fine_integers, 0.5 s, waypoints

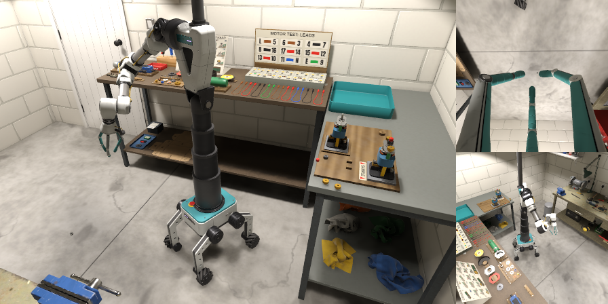R 401 -317 793, 10 -25 -96, 99 -3 11, 37, tips 0 -25 200, 21 12 200, -21 13 199. Base. Camera 790 1139 1658, -54 -64 -54, -76 65 -2
40052,-31722,79349,20862,19925,-1424,3675,0,-2476,19966,2149,1239,19951,-2119,1281,19939,0,0,0

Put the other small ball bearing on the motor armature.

39639,-31894,76949,22214,17249,-1918,3644,0,-2450,19960,2153,1211,19943,-2121,1287,19934,-1,-14,-8
